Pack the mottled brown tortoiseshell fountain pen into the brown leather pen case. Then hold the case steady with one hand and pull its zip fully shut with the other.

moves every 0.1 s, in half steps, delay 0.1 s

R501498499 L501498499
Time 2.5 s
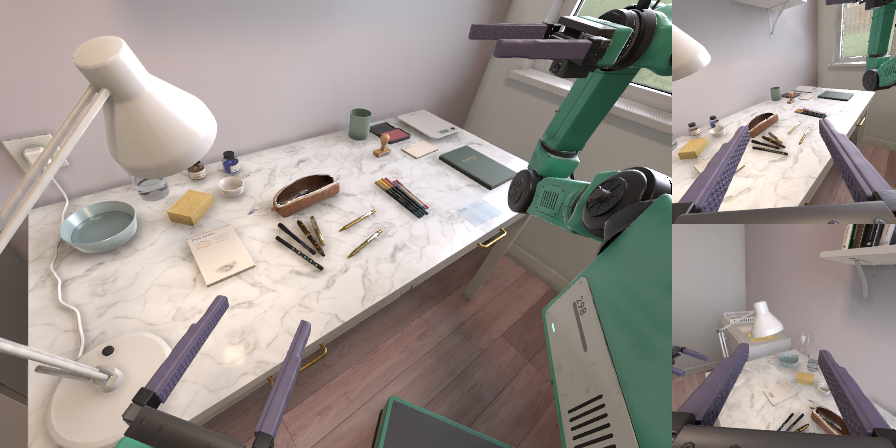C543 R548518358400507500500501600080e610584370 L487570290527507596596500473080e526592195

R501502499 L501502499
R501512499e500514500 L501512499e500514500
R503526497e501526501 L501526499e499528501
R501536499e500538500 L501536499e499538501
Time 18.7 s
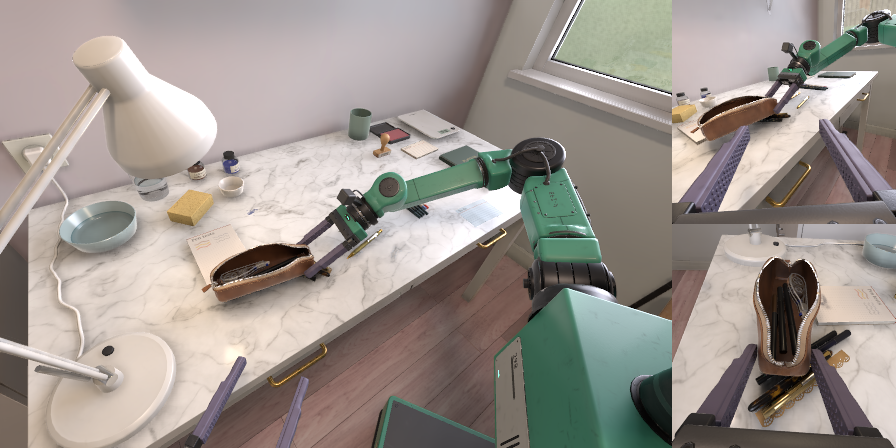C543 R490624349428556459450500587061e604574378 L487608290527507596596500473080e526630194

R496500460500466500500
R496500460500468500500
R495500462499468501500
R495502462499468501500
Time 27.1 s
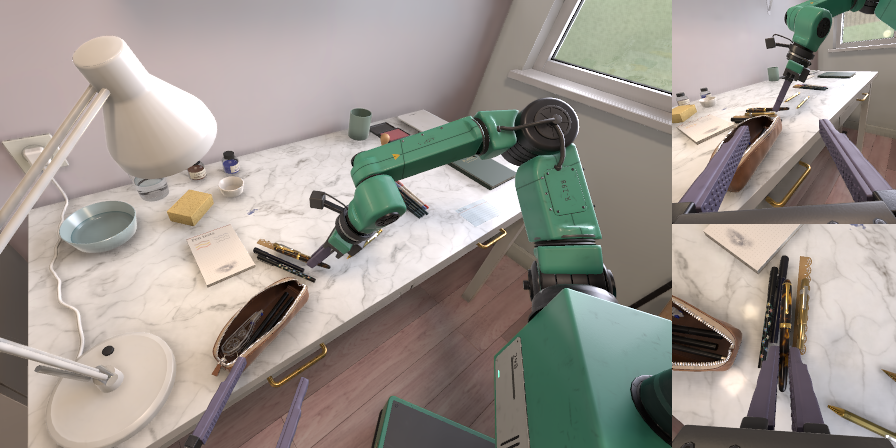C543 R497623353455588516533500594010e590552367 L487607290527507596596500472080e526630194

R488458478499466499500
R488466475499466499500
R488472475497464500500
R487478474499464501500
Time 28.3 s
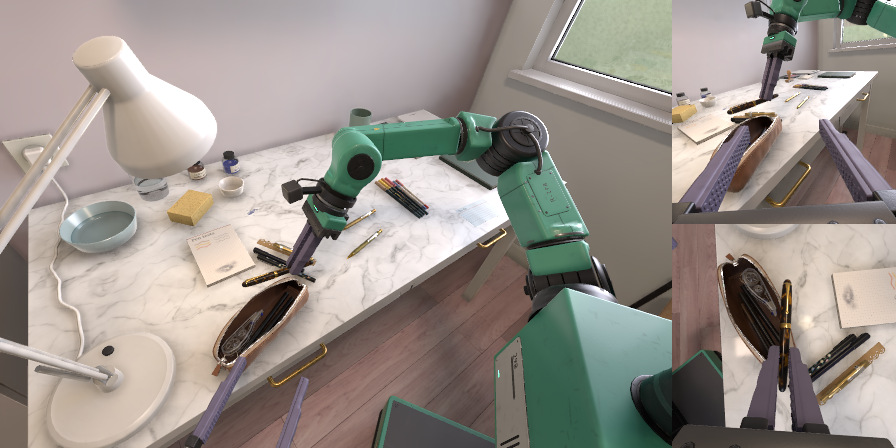C543 R488612337460589477457504590010e582559370 L487607290527507596596500473080e526630194

R489500470499464499500
R489502470497464500500
R487502471497466500500
R488500473500466500500
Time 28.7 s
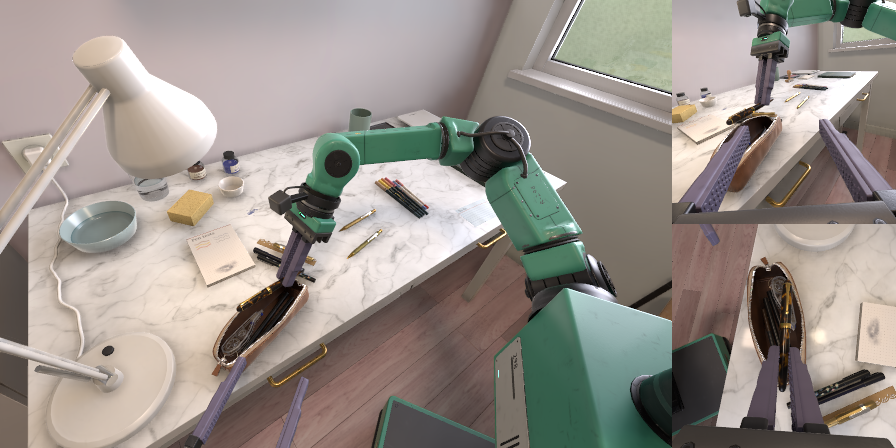C543 R484613329470589465432506573010e572562367 L487608290527507596596500473080e526630194

R490500474500468500500
R494500479499474501500
R496500484499482501500
hold
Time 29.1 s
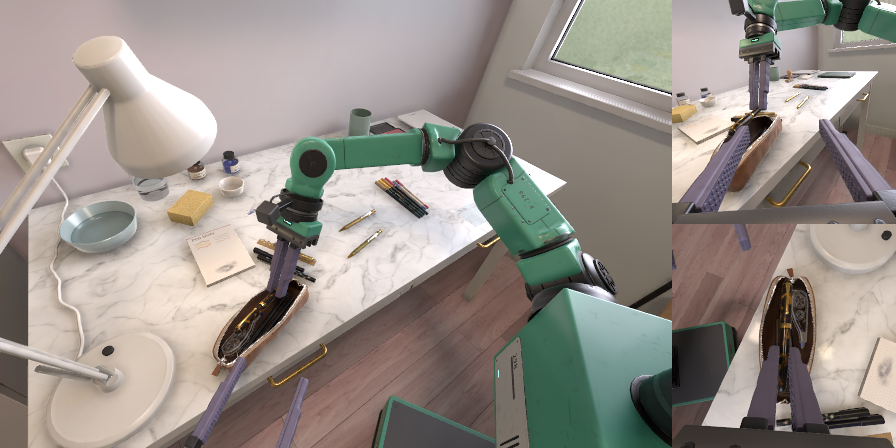C543 R482613324479588458417506556010e566563364 L487608290527507596596500473080e526630194

hold
R503498500500500500500
hold
R501502501499500499500
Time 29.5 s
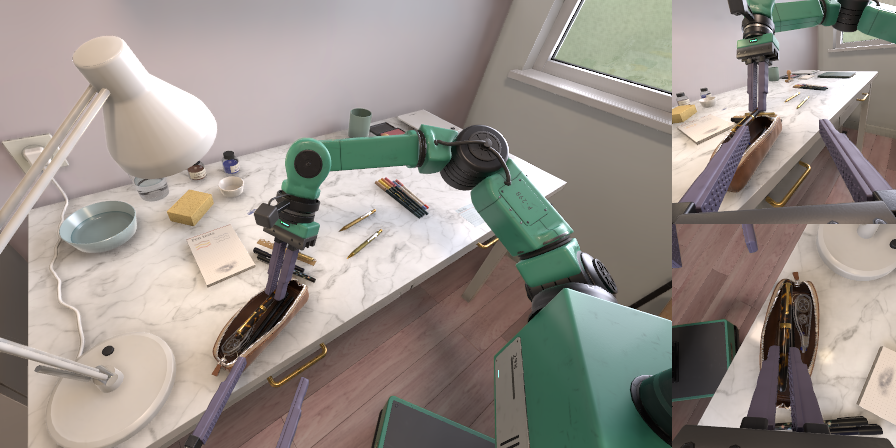C543 R482613323480588458416506554010e565563364 L487607290527507596596500473080e526630194

R506516503496502496500
R510532505495502491500
R511544506496502493500
R508548503496500496500
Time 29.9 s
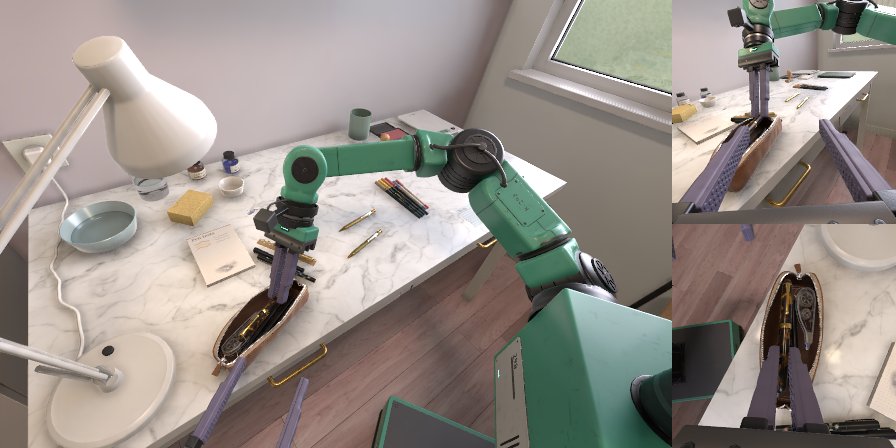C543 R483620324483588455417512555010e565566365 L487608290527507596596500473080e526630194

R508538500
R504526499
R503518500
R503514500500500500510
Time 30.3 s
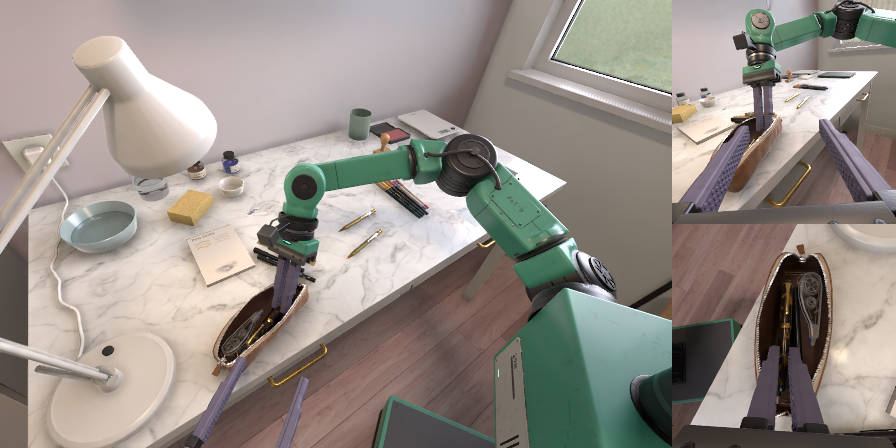C543 R484627324484587454417514554010e564569366 L487607290527507596596500473080e526630194

R501508499500500500506
R501502499
hold
hold
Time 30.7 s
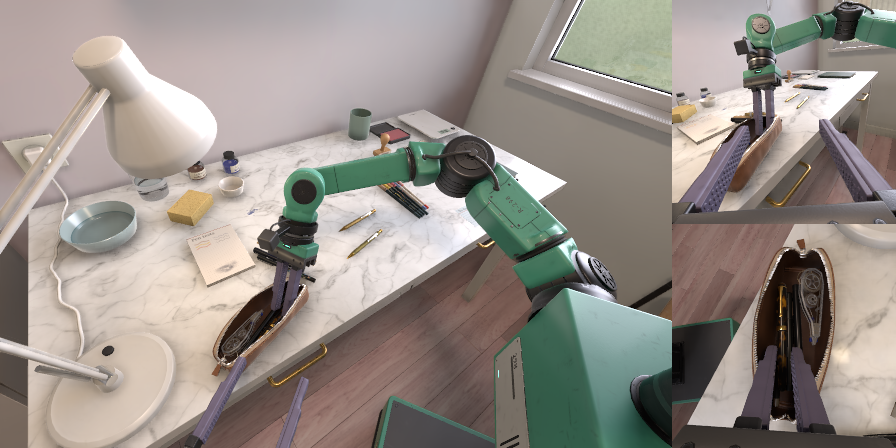C543 R484628324484587454417514554016e564569366 L487608290527507596596500473080e526630194

hold
R501474501
R498448504500502500500
R495432510501508501500
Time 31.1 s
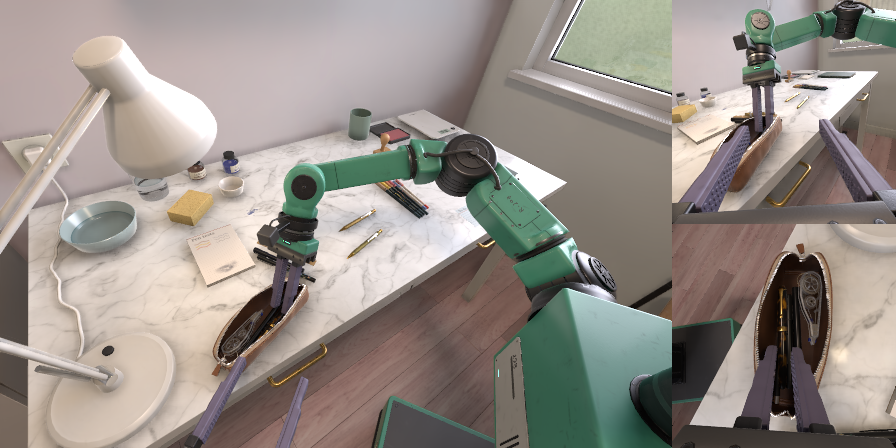C543 R484623325484587454417514555016e565567366 L487608290527507596596500473080e526630194

R495430515503514503500
R499456525501524504500e522488509
R503486533501534504500
R504498534503536506500
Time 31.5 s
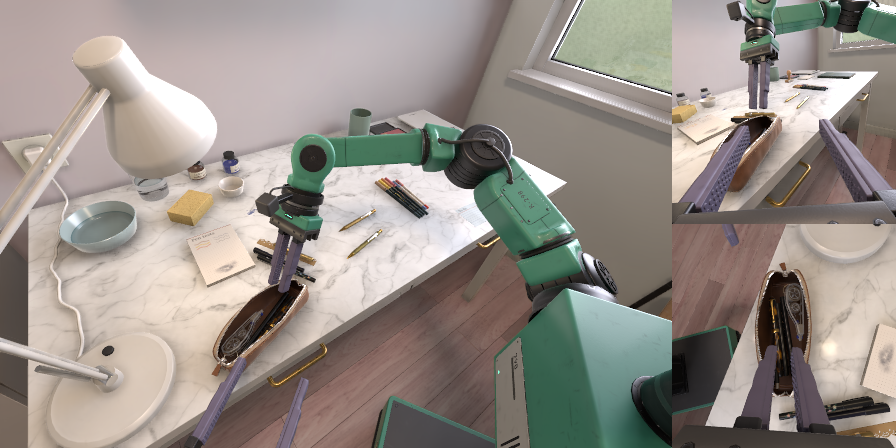C543 R483613330474588459428511569016e570563367 L487607290527507596596500472080e526630194

R504502534503536506507
R504504534503536506500
R504504534503538506500
R506502533503538506500
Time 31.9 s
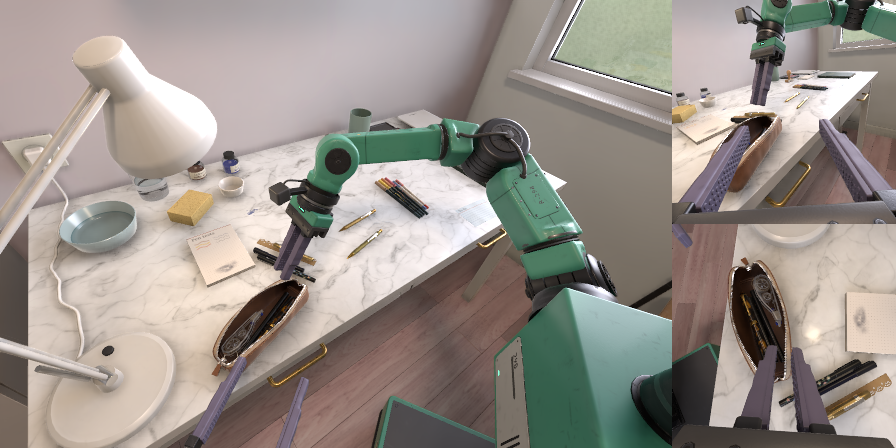C543 R483614338460587470450507587016e579561370 L487608290527507596596500472080e526630194

R506502533503536506500
R506504536503536506500
R506504536503536506500
R506506536504536507500
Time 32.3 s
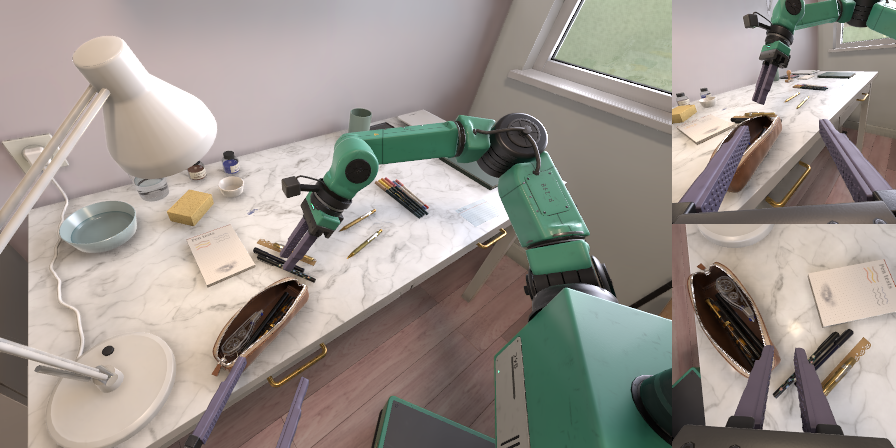C543 R484615346450585484476504597023e585559371 L487607290527507596596500472080e526630194

R506510536504536507500e516492499
R506512536503538506500
R504514537503538506500
R505518538503536506500
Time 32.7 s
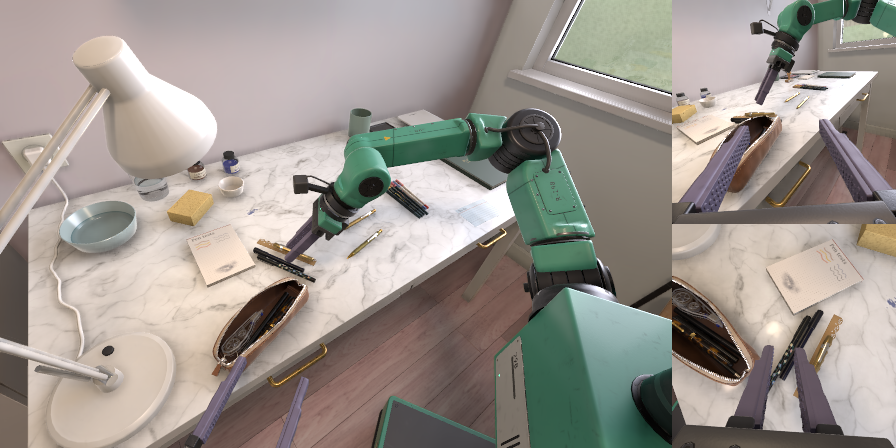C543 R485618354443582502504501600023e588556370 L487607290527507596596500472080e526630194

R507520537503536506500
R507520537503538506500e491482484
R506518536503536506500e486492491
R504514529501528504500e487498495
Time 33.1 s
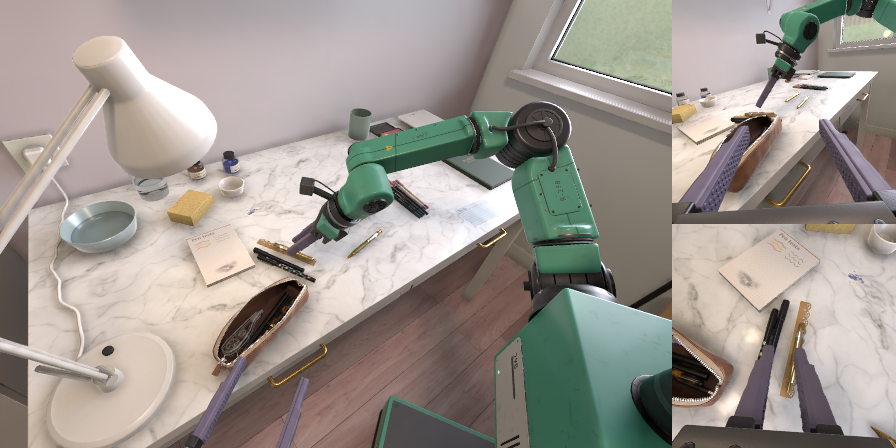C543 R486623362442579519531500595023e587553367 L487607290527507596596500473080e526630194

R505510520501520501500e489498497
R504504510501510501500
hold
hold
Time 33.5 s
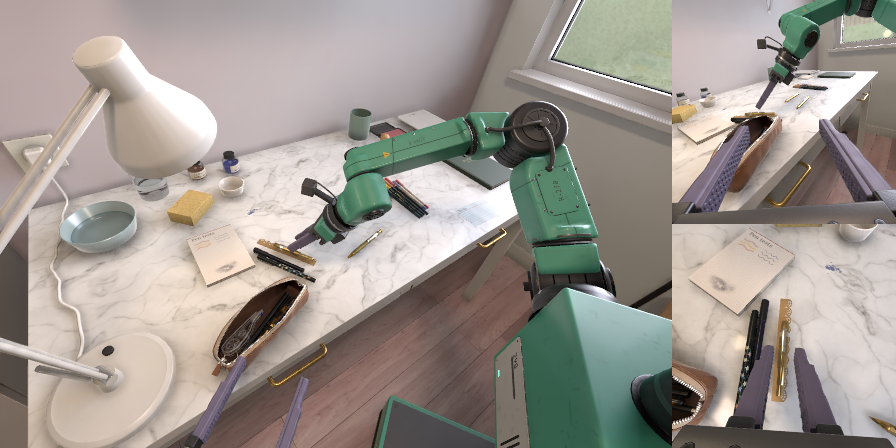C543 R486625365443579525540500592023e586553367 L487607290527507596596500473080e526630194

R497510500e490510504
R493522501e484520509
R494526503e483518508
R499520501e486510502
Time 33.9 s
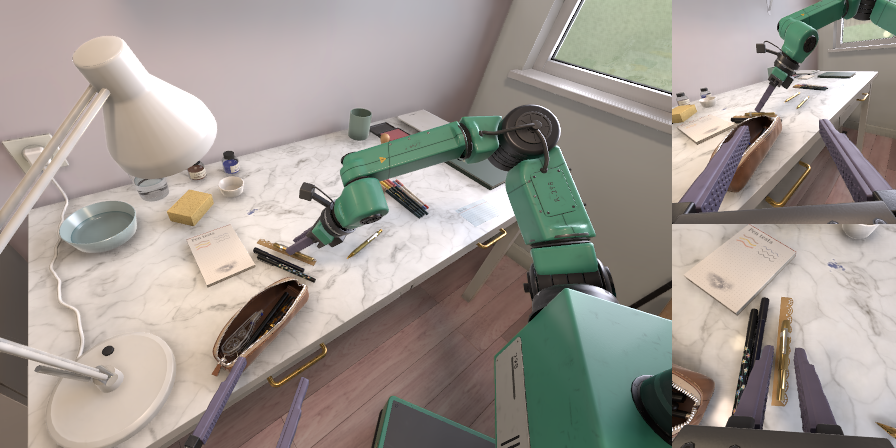C543 R485629365443579525540500592023e584555368 L487607290527507596596500473080e526630194

R501516499500500500500
R501514499
R501508499
hold
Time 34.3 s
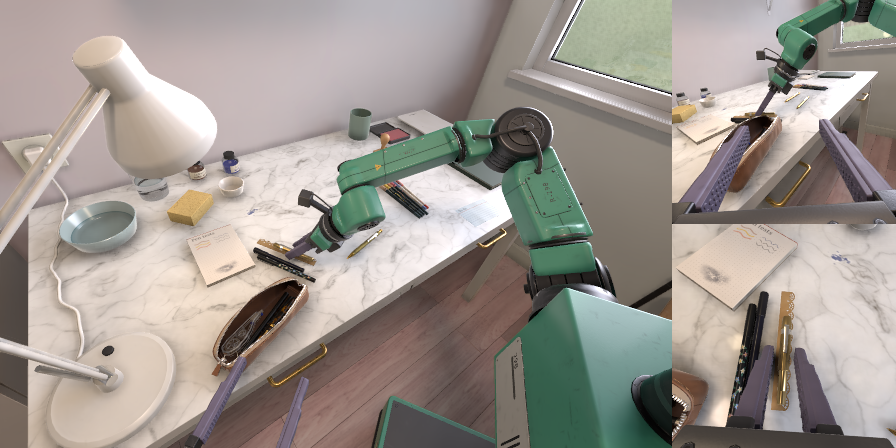C543 R485632365443579525540500592023e583556368 L487607290527507596596500473080e526630194

hold
R503498500500500500477
hold
hold
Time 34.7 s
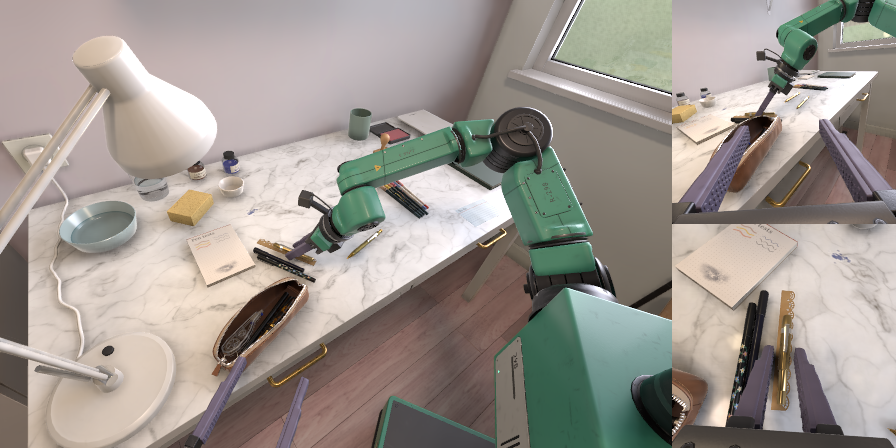C543 R485632365443579525540500592012e583556368 L487607290527507596596500473080e526630194

hold
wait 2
R504480504500506500500
R509464510500512500500
R518472519500522500500e507492496
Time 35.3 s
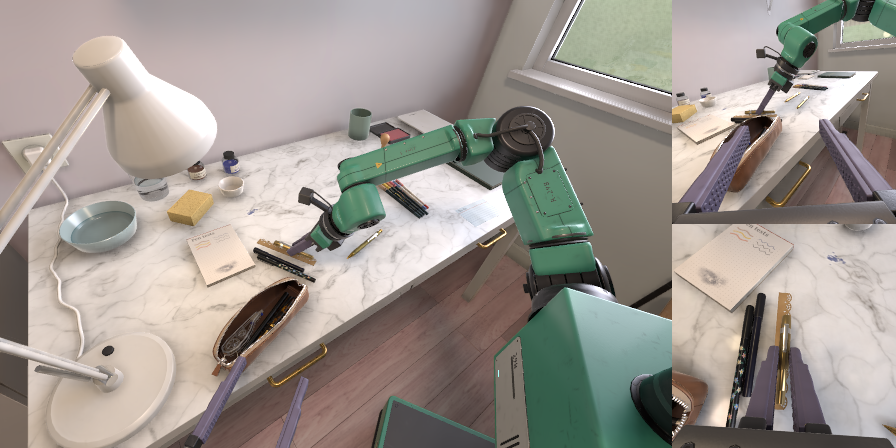C543 R486628367445579527544500590012e584555368 L487608290527507596596500472080e526630194

R524488529500532500500e501500501
R525496534500536500500e496500498
R528498534500538500500e493500498
R530498532503538500500e493504501
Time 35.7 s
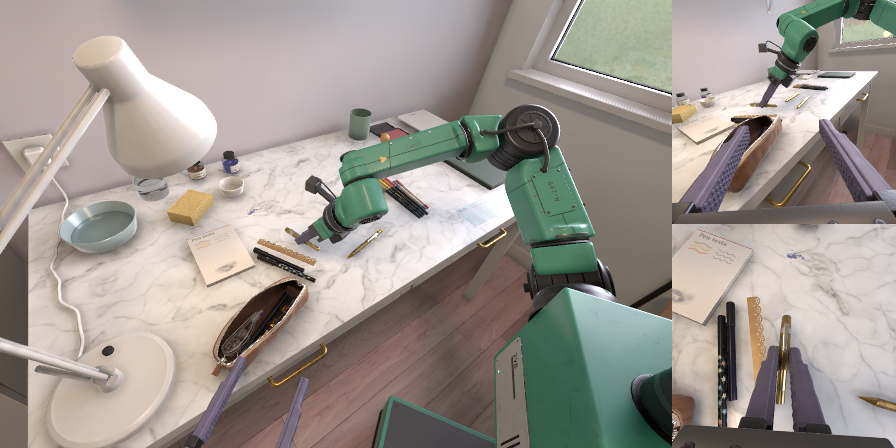C543 R491627374454579540566501575012e584555368 L487608290527507596596500473080e526630194

R530498532501538499500
R530498532500536500500
R528500531500536500500e491510502
R524506524500530500500e490514507
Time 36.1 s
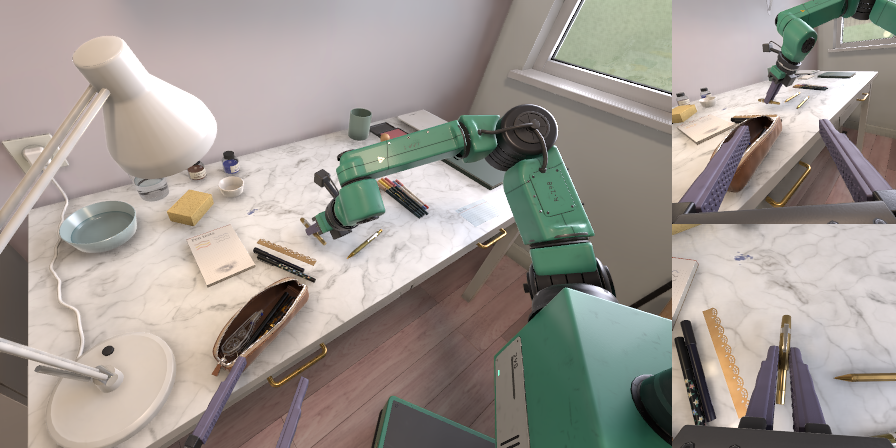C543 R497627381467579551584500554012e583556368 L487608290527507596596500473080e526630194

R518514516500520500500e487508501
R511520509501510499500
R506522503501504499517
R501512499
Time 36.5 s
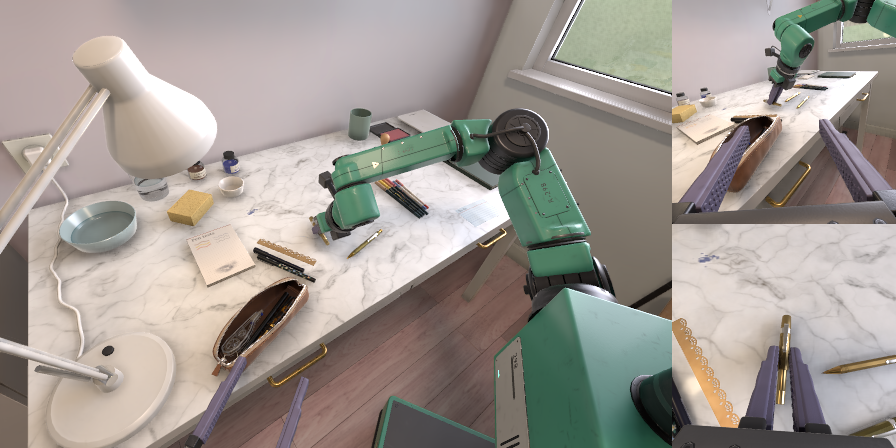C543 R500632383473579555589500545012e580557368 L487608290527507596596500473080e526630194

R501502499
R501498499
hold
hold
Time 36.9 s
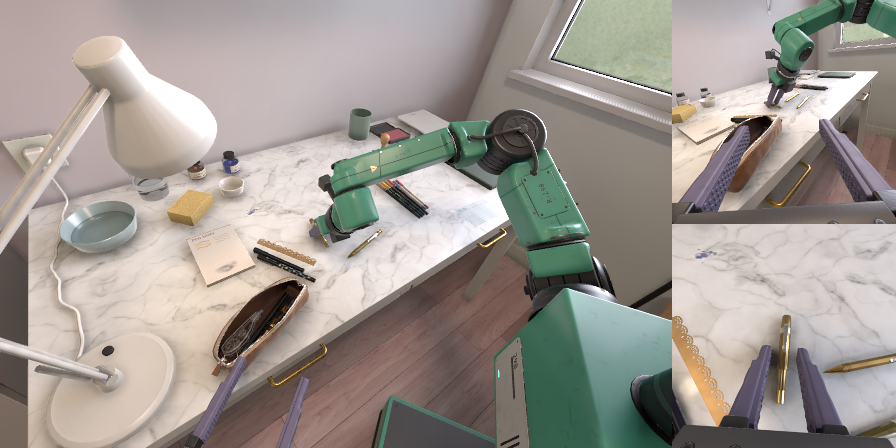C543 R499632383473579555589500545029e580557368 L487607290527507596596500473080e526630194

hold
R500478500
R500460497501496501500
R493462487503486503500
R485478475503474503500
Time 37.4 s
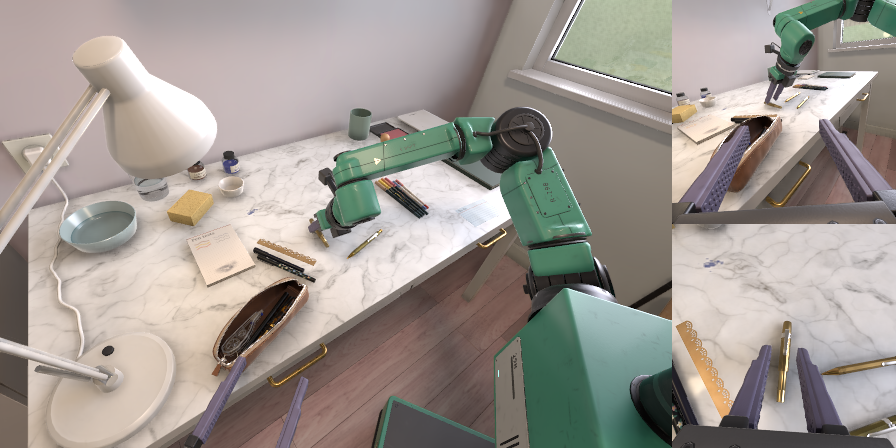C543 R499627383470578555588500548029e582556368 L487607290527507596596500472080e526630194

R480492469503468503500
R479498471503466503500
R480502469504466504500
R482502468503466506500
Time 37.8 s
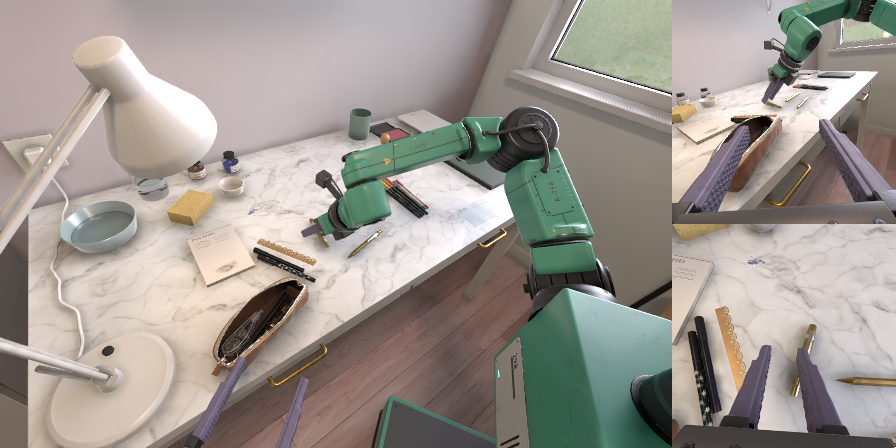C543 R494625375454576547572500570029e586556369 L487608290527507596596500472080e526630194

R480502467503466506500
R480502467503468503500
R482502468503468503500
R483502470503468503500
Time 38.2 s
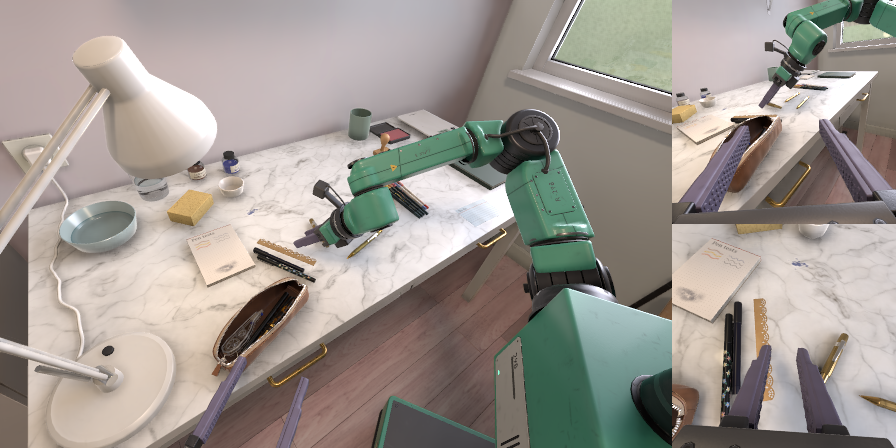C543 R490626369443574537555500584029e587558371 L487607290527507596596500473080e526630194

R487502477503476503500
R492500483501484504500
R498500491500490503500
hold
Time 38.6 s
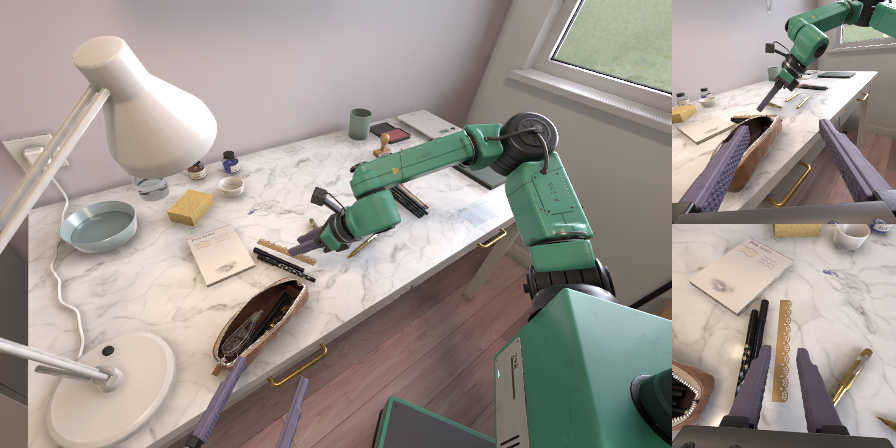C543 R487627364436572527539500592029e589560372 L487607290527507596596500473080e526630194

hold
R501498499
R500500500
R496510501
R494520503e486508502
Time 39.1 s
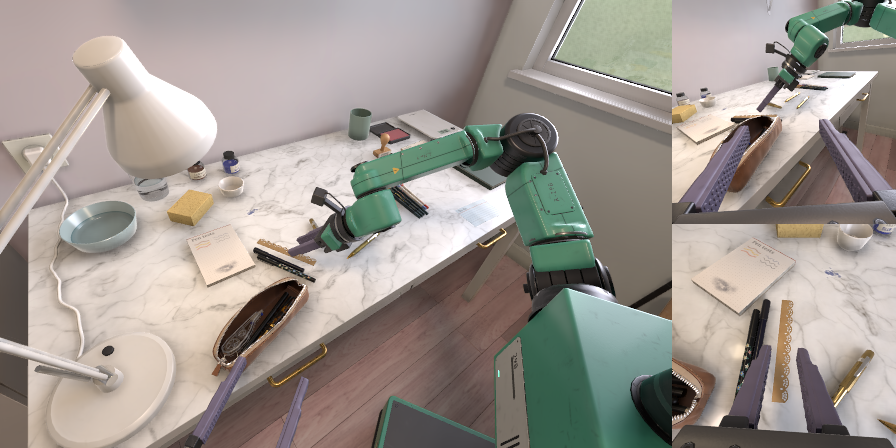C543 R486627365436572527539500592029e588560372 L487607290527507596596500473080e526630194

R494520503e486508502
R499516501e489504500
R500512500e492504500
R501510499
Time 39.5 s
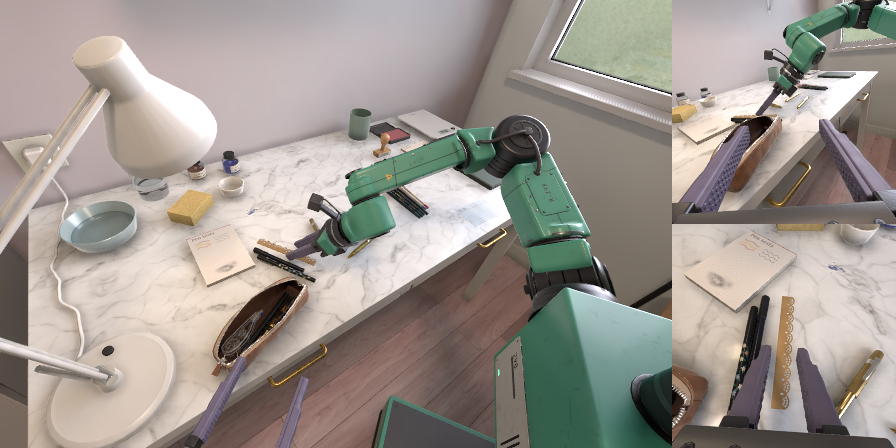C543 R485632365436572527539500592029e586561372 L487608290527507596596500473080e526630194

hold
hold
hold
R503502500499500499496
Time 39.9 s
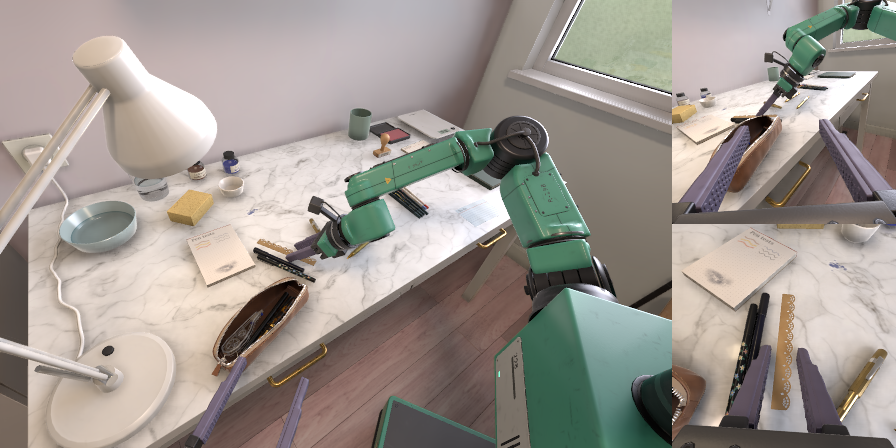C543 R485632365436571527539500592029e586561372 L487607290527507596596500473080e526630194

hold
R501502499500500500496
hold
hold
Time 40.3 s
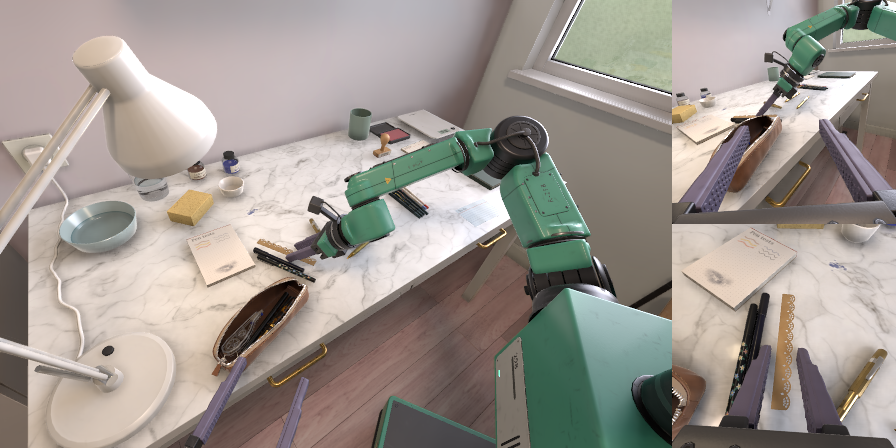C543 R485632365436571528539500592029e586561372 L487607290527507596596500473080e526630194

hold
R503502500499500499496
hold
R501502499500500500496
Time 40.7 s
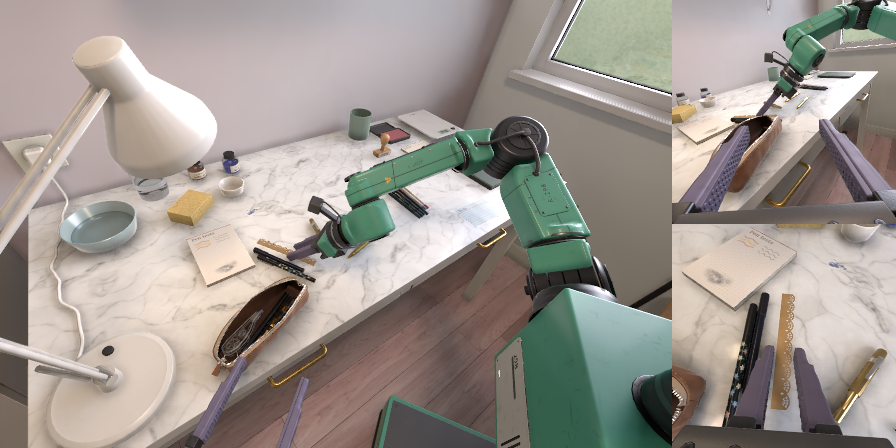C543 R485632365436572527539500592022e586561372 L487607290527507596596500473080e526630194

hold
R501502499499500499496
hold
R503504500500500500496
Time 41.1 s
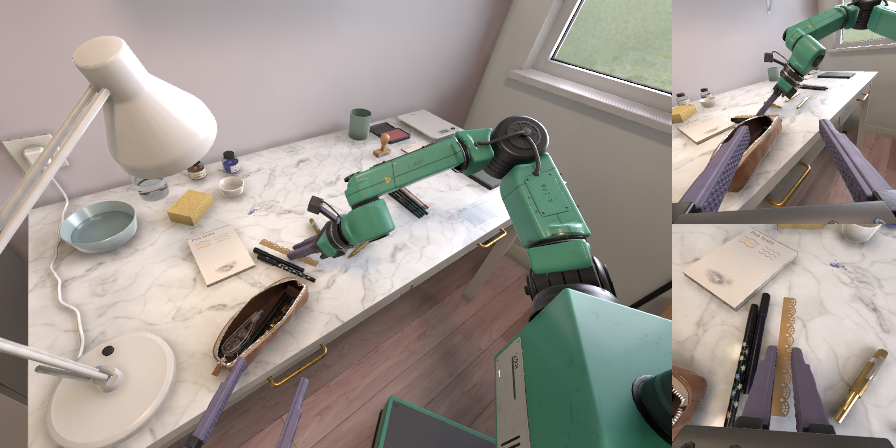C543 R485632365436572527539500592016e586561372 L487607290527507596596500473080e526630194

hold
R503504500499500499497
hold
R501504501501500499497
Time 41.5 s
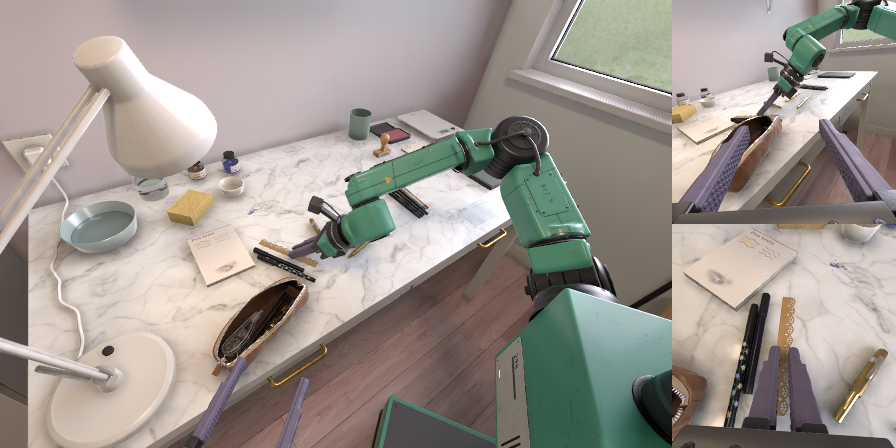C543 R485632365436572527539500592009e586561372 L487607290527507596596500473080e526630194

hold
R503504500499500499497
hold
hold
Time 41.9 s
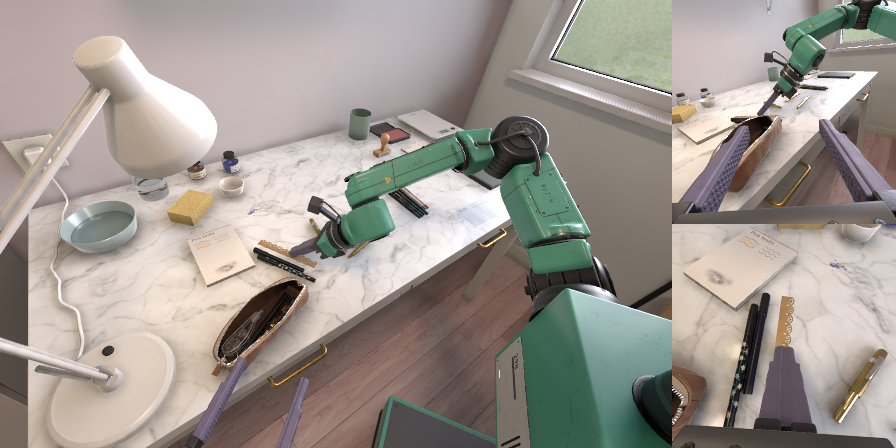C543 R485632365436572527539500592000e586561372 L487607290527507596596500473080e526630195

R501500501500500500500
hold
hold
R501500499
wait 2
R500502500
R504504496500502497500
R520504490497502494500
